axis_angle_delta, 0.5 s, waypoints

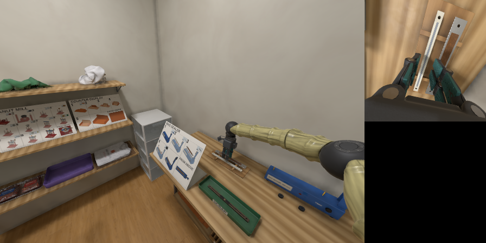R 896 107 78, 0 -1 -100, 95 -32 0, 33. Camera 130 46 688, 78 45 -43, 50 -87 0

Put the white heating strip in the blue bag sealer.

position: 0.1 -0.1 -3.7; gripper: 2.7
